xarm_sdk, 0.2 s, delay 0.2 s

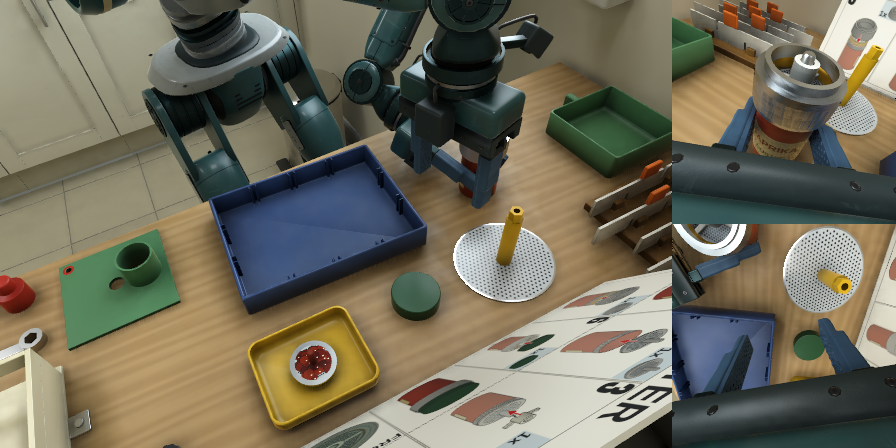R 594 -62 120, 1 0 -100, 100 4 1, 71. L 565 51 37, 94 14 -30, 14 -99 -1, 50. Camera 833 -381 496, -55 37 -75, 64 76 -10
right.set_servo_cartesian([593.6, -61.7, 119.9, 179.4, -0.2, 92.1])
right.set_gripper_position(545)
left.set_servo_cartesian([564.6, 51.1, 37.5, -178.8, -72.3, 7.1])
left.set_gripper_position(390)

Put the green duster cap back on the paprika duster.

right.set_servo_cartesian([621.1, -138.4, 75.1, 179.5, -0.2, 92.0])
left.set_servo_cartesian([564.5, 51.2, 37.6, -178.9, -72.4, 7.2])
left.set_gripper_position(294)
